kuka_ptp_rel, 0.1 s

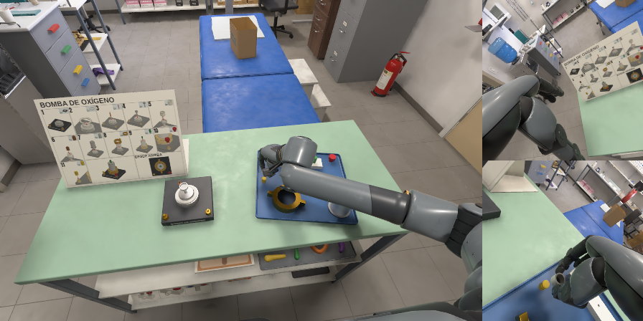R joints 28 53 -56 105 24 -51 51, 575 -163 65, 1 0 -100, 97 25 1, 6, tips 17 31 123, 25 63 124, 6 44 67, -13 41 60. L joints -23 71 63 142 82 -103 43, 358 422 456, -1 0 -100, -95 -30 1, 96, tips 17 13 122, 29 -106 123, 6 -107 125, -18 -107 121. Torso joints 770. Base. Head -8 50. Camera 126 -11 680, 63 -9 -77, -14 -99 0

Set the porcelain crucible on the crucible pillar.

R: PTP_REL {A1 1.49, A2 -0.30, A3 -1.00, A4 0.53, A5 2.02, A6 0.59, A7 -3.15}
R: GRIP(0.0)
